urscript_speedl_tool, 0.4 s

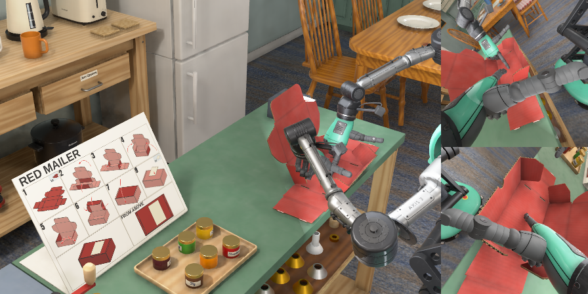R 408 969 1602, 24 93 29, -59 37 -71, 75, tips 122 2 32, 27 150 88, 6 34 82, -9 30 78, -19 32 72. L 257 888 1319, -4 100 -8, -47 -9 -88, 73, tips 122 -1 31, 26 -143 97, 6 -33 82, -8 -30 78, -19 -32 72. Base. Camera 1805, 1 50 86, 100 -1 0

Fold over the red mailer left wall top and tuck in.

speedl(in_tool([0.000, 0.000, 0.000, 0.00, 0.00, 0.00]), a=5) # right
rq_move(63) # right
set_thumb([0.000, 0.000, 0.000]) # right
set_index([0.002, -0.002, 0.006]) # right
set_middle([0.000, 0.000, 0.000]) # right
set_ring([0.000, 0.000, 0.000]) # right
set_little([0.000, 0.000, 0.000]) # right
speedl(in_tool([0.005, 0.104, 0.029, 0.38, 0.00, -0.21]), a=5) # left
rq_move(62) # left
set_thumb([0.000, 0.000, 0.000]) # left
set_index([0.000, 0.000, 0.000]) # left
set_middle([0.000, 0.000, 0.000]) # left
set_ring([0.000, 0.000, 0.000]) # left
set_little([0.000, 0.000, 0.000]) # left
set_base([0.000, 0.000, 0.000])
